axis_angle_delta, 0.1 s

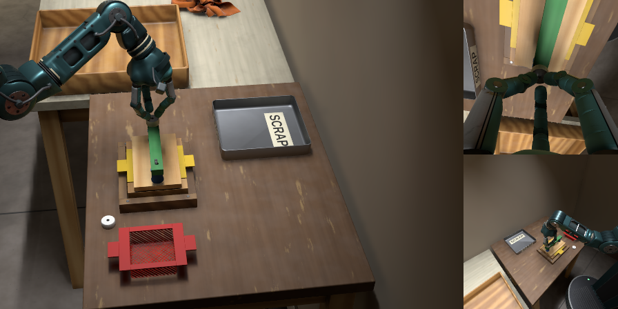R 468 -270 142, 0 2 -100, -24 97 2, 12, tips 0 -14 153, 12 7 153, -12 7 153. Base. Camera -622 -904 1061, 71 28 -64, 39 -92 2

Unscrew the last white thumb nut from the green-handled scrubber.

position: 0.1 -0.1 0.1; rotation: -0.01 0.01 -1.00 31.5; thumb: 0.0 0.0 -0.1; index: 0.0 0.0 0.0; middle: 0.0 0.0 0.0
base: 0.0 0.0 0.0
